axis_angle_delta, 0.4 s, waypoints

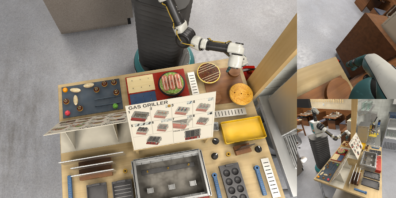R 525 -297 92, -6 1 -100, 45 89 -1, 96, tips 15 -12 123, 23 105 125, 6 105 126, -10 41 66, -21 39 59. Base. Camera 334 -1214 1538, -14 34 -93, 94 34 -2

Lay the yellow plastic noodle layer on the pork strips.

position: 0.4 -0.9 0.4; rotation: -0.58 -0.12 0.80 8.3; gripper: 7.8; thumb: 0.0 1.3 0.1; index: 0.0 -1.3 0.0; middle: 0.0 -1.2 0.0; ring: 0.0 0.0 -0.1; little: 0.0 0.0 0.0
base: 0.0 0.0 0.0
